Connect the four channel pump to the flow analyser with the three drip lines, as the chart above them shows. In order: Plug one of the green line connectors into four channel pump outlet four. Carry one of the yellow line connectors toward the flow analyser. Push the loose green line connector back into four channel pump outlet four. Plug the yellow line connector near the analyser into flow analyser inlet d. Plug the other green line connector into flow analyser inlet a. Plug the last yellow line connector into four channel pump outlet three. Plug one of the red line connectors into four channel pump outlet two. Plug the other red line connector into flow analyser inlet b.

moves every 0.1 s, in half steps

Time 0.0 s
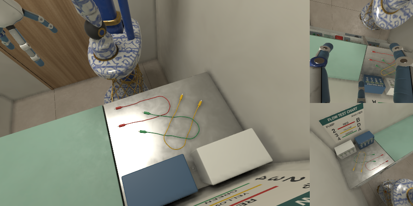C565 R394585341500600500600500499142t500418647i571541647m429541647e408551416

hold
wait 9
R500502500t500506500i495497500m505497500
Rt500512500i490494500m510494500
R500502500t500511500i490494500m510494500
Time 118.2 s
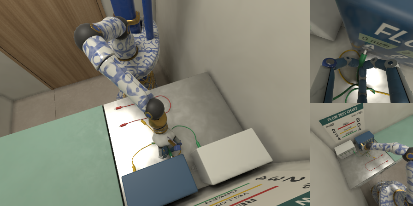C565 R502674271522587455403515482006t500486633i508508632m496506631e435590352

R501498492
R501496496
R501494496490500497500t500511494i491491492m509491492
R501492496481502493500t500512493i490490490m510490490
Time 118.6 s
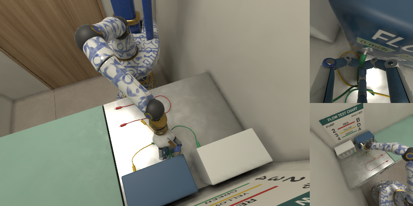C565 R502674270523585453403516481006t500486633i507508632m495507631e435590353

R498488498473502492500t500513492i489489489m512489489
R498486498469502490500t500514491i488489488m513489488
R498484498471502490500
R498486500473502490500t500515490m514488487
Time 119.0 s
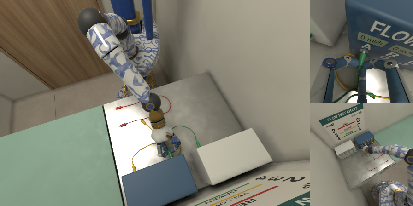C565 R502672269527572436404518479006t500485634i506509632m495506632e441580360

R500492500481502491500
R500494500t500514491i490489490m512490489e488502498
Rt500515490i489488488m513489487
hold
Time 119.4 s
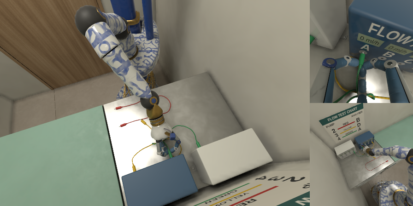C565 R502671269529565430404520479006t500485634i506509632m496506632e439580360

hold
hold
R500500498
R503502494
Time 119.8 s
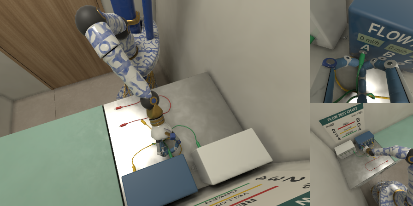C565 R502671269529565430404520478006t500485634i506509632m495506632e439580360

R503500492
R504500488
R506500485
R506500485
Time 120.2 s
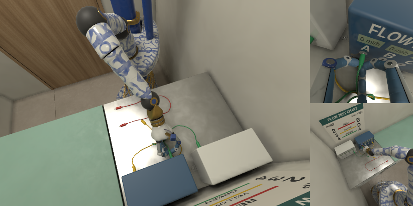C565 R503671269529565430404520479006t500485634i506509631m495506631e440581359

R504498484
R504498488
hold
R501498492
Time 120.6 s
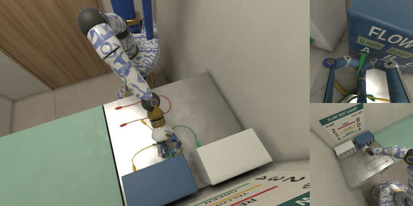C565 R503671268529565430404520478006t500485634i506509631m495506631e440581359

R501498496
R500498498
R500498500
hold
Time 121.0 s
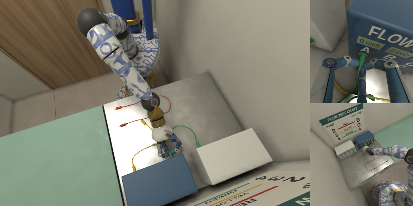C565 R503671268529565430404520479006t500485634i506509631m495506631e440581359

R500498500
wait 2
Rt500513491i490491490m512491490
Rt500505495i499496496m502497496
Rt500495499i509502500m490503500
Rt500491500i513504501m485506501
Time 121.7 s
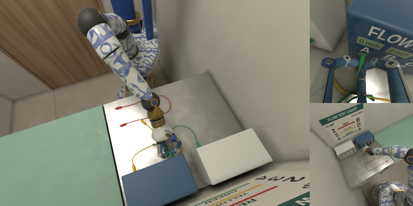C565 R503671268529565430404520479012t500483633i510509631m491507631e440581359

Rt500491501i513504502m484506502
Rt500495500i508502502m487505502
Rt500499499m492504501
Ri501499500
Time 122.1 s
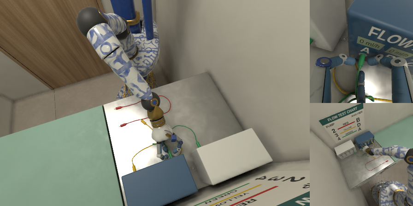C565 R503671268529565430404520479033t500476633i520512633m476513633e440581359

R497498504500498500500t500501500
R493494509500494500500
R490486515502488502500m501499500
R485482520505478507500m502499500
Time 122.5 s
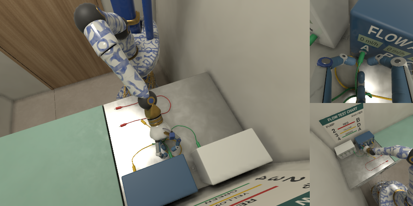C565 R501669270533566433406519472033t500477633i520511633m476514633e439579361

R487480522508470511500m504498500
R490478517508466513500e584458550
R492472515506466513500m503499500e573472541
R487476518508462517500e549486527
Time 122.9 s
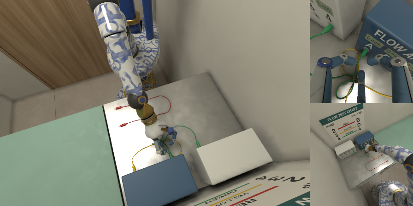C565 R499665274542573446415512449031t500477633i520511633m479512633e451571370

R487476522508450525500e530494514
R484478524507440533500e518500505
R482478524503436535500
R484480524499434532500
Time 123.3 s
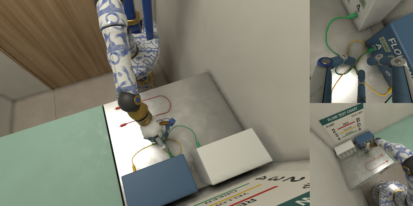C565 R496660280542585468444497417030t500477633i520511633m480512633e455570372

R486482524498434528500
R487486522494432525500
R487488522491430521500
R489490523492430515500
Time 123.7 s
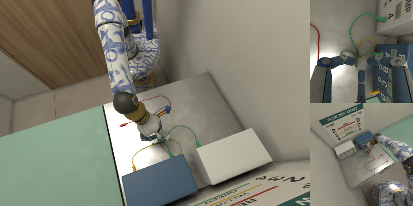C565 R493657286539591485494486401030t500477633i520511633m480512633e453570371

R489492523492430511500
R489494523493428507500
R489494523495428503500
R487498522500428502500
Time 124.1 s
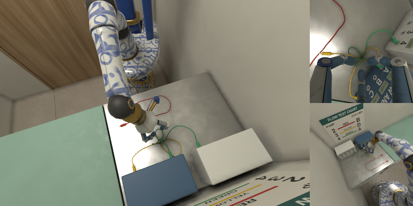C565 R490655292539592502547482414030t500477633i520511633m480512633e449573368

R489502523502426500500
R489504523502428500500
R489506523500428500500
R491508523500428500500
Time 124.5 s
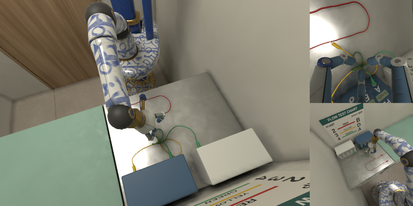C565 R487656298532592522586482452030t500477633i520511633m480512633e447578361

R490512525502428500500
R488518527502428500500
R488524531502428502500
R490532531500436502500
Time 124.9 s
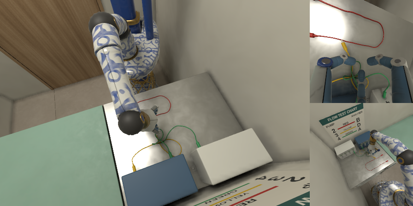C565 R484661304516592536598482503030t500477633i520511633m480512633e449584357

R490542531500454500500
R490544527500472500500
R494534515
R499522508
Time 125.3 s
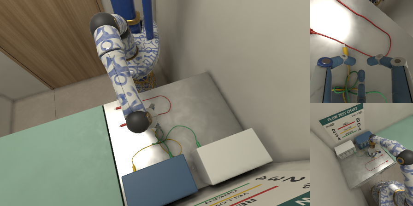C565 R482669309509592538596482520030t500477633i520511633m480512633e449584357

R499510504500500502500
hold
R500498500500500500500
hold
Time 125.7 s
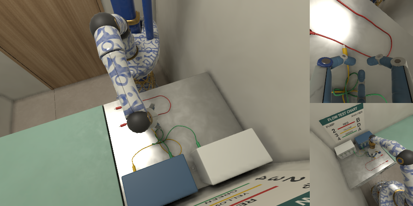C565 R482670309509592538596483521030t500477633i520511633m480512633e449584357

R498502498500498500500
R494508497500494500500
R490512497500486500500
R490512499500476500500
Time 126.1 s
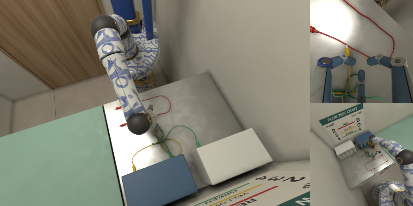C565 R481672309506592539594482528030t500477633i520511633m480512633e449585356

R492514499500470500500
R492514497500470500500
R492514497500470500500
R492514499500468500500
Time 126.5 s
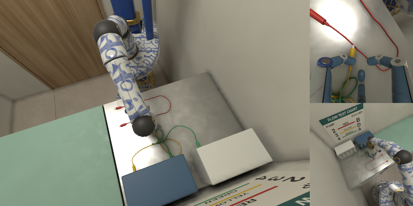C565 R479675308497592539585482549030t500477633i520511633m480512633e451588354

R492514499500468500500
R492516497500468500500
R492520497500472500500
R490528499500482500500
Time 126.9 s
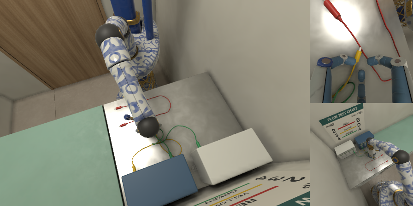C565 R477679308489592538572481567030t500477633i520511633m480512633e452591353

R488532498500490500500
R490530497
R494528499t500498501
R496522499t500496503m496498503
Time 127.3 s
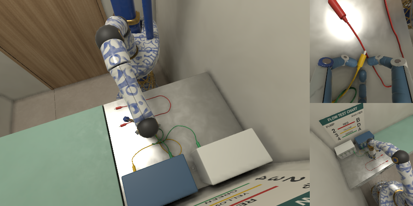C565 R475682307488592536570482569026t500481629i520511633m484514630e452592352

R498516502t500495504
R498512502t500494505m495498505
R498510502t500493505m494498505
Rt500492506m493498505
Rt500492506m492497505
R496512499t500491506m491497505
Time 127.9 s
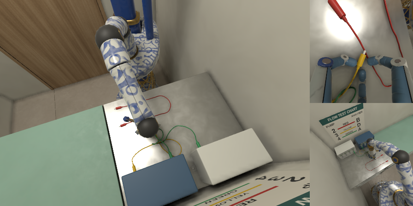C565 R475682307488592537570482569027t500480631i520511633m484512631e452592352

Rt500491506m490498505
R496512499t500500503i496498500m499496503
R496510499t500502502m501496502
R496510499502502502500t500503501i496497500m502496501
R498508502t500503501i496497500m502496501
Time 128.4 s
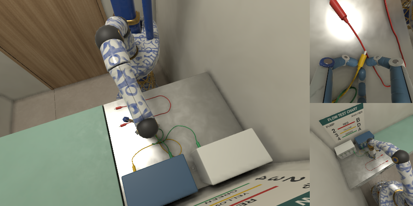C565 R475682307487592537570482569020t500482631i516509633m487510631e452592352

Ri496497500m502497501
Rt500502502i495498500m502497502
Rt500497501i500500499m502497501
Rt500498501i499499499m499499501
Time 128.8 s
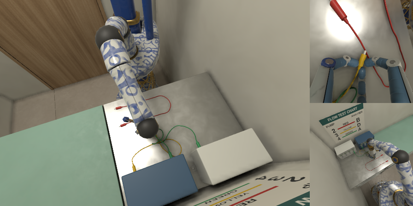C565 R475682307487592537570482569014t500484632i513508633m489508632e452592352

Rt500501500i496497497m502498499
Rt500505499i492495496m504496497
R500508502t500506498i490494494m507495495
hold
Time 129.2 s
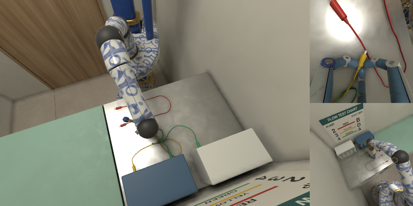C565 R475682307487592537570482569010t500485630i509508632m491506631e452592352

hold
Rt500506499
hold
hold
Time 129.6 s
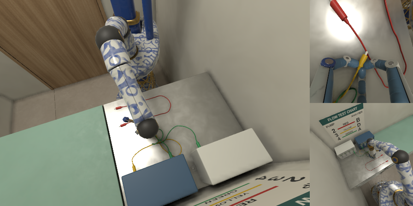C565 R475682307487592537570483569008t500485630i508509631m493506630e452592352

R502490502t500507497i493491493m506494495
R507476505t500510495i489489489m510492491
R521454507500508500500t500510495i490490491m509493493
R537438507500520502500t500508496i493491493m507494495
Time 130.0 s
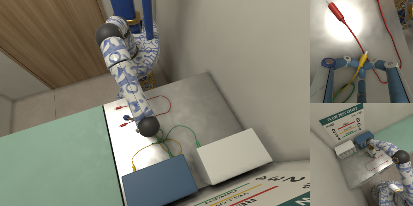C565 R477677308488592537572482567007t500485631i506509631m493505630e452590353

R545444509501542504500
R549458509503560505500t500510495i492490492m509493493
R549470507503568505500t500511494i490489490m510493491
R548478505503572507500t500512493i489488489m512492490
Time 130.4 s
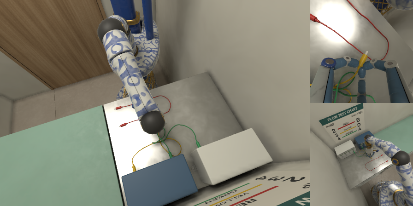C565 R488667309500591541593485533006t500485631i506509631m493505630e455588355

R544484504505572507500t500512493
R544486504505570505500
R542490504506570503500
R540492504508572503500
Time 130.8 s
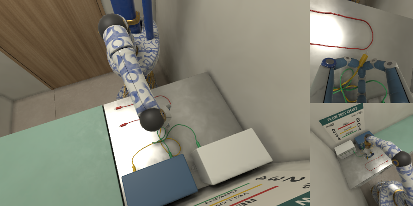C565 R498664310517590539597490480006t500486631i505509631m494505630e456585357

R538494503508572501500
R538494501506572501500
R538494501506572501500
R538498501508572499500
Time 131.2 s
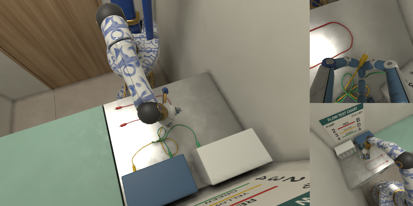C565 R508662310535589529572494431006t500486632i505508631m494505630e455579362

R538500499508570497500
R538500499506570499500
R538500499507572497500
R538500499505572495500
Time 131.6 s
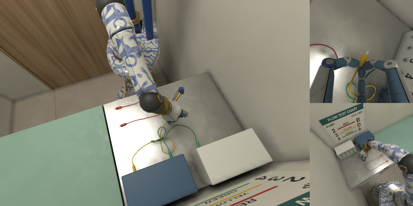C565 R517663310547587512526499404006t500486632i505509631m494505630e456573369

R537502497505572495500
R539504497505572495500
R539506494503570494500
R537508493503570494500
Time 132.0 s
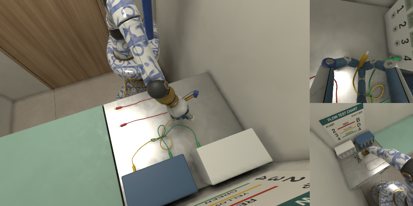C565 R525664308551585488472504404006t500486632i505509631m494505630e460568377

R538510491503572494500
R540510490501572494500
R543514484499572494500
R544518478499572494500
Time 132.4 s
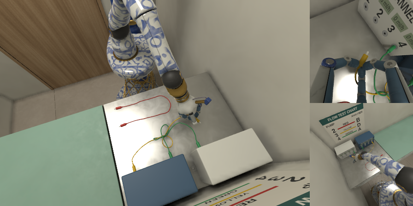C565 R533666304542584464426508433006t500486632i505509631m494505630e472568384

R547524466497568495500
R549530456497562495500
R544530450496540497500
R534530448496518501500
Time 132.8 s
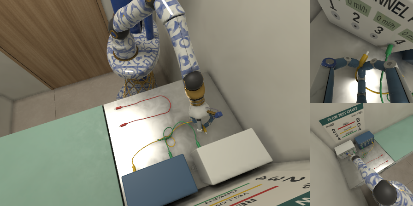C565 R542672295526582449405511470006t500486632i505509631m494505630e495580390

R520524458
R512516473
R504506486t500511494i491489491m510493492
Rt500509496i493490493m508494494
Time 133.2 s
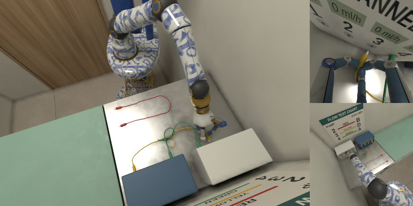C565 R545676288524582448405510472006t500486632i505509631m494505631e500587387

hold
R500500502498500500500t500510495
hold
hold
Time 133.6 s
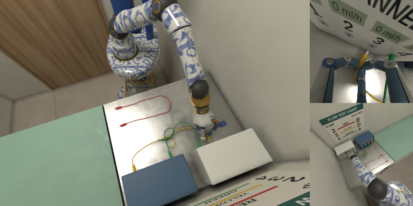C565 R545676288524581447405510472006t500486633i505509632m494505631e500587387

hold
hold
R500498498500496502500
R498496498501492504500
R498494498501490506500
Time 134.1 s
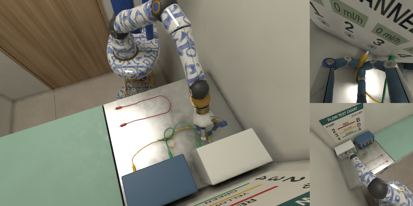C565 R545676288524582448405508469006t500486633i505509632m494505631e499587386

R496492497503488508500
R497490495503490508500
R497490493501492506500
R499492492
